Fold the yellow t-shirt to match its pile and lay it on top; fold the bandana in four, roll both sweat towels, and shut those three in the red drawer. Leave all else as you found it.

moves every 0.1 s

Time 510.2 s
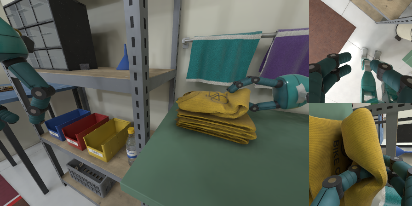C522 R566530328413535535470406518008t500513634i512538647m488537647e638496237 L445523288500600500598500519029t500524645i512477646m488477646e384444251 E498522

Rm500505499
hold
hold
Rt500500499i500511500m500511500
Rt500491502i500513500m500513500
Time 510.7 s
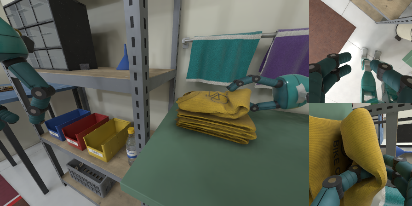C522 R566530328413535535470406518013t500513633i512543647m488543647e638496237 L445523288500600500598500519029t500524645i512477646m488477646e384444251 E498522

Ri500511500m500511500
Rt500491502
Rt500490503
Rt500489505
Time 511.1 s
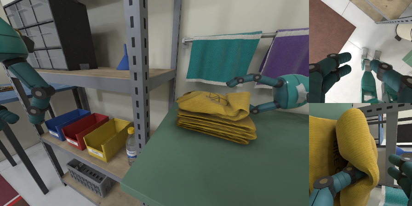C522 R566530328413535535470406518034t500502637i512553647m488553647e638496237 L445523288500600500598500519029t500524645i512477646m488477646e384444251 E498522

Rt500488508i500501500
Rt500490507
hold
hold
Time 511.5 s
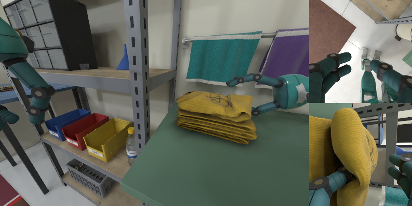C522 R566530328413535535470406518048t500489645i512554647m488554647e638496237 L445523288500600500598500519029t500524645i512477646m488477646e384444251 E498522

hold
R505501498
R510501495500500499500
R513501494e503501491
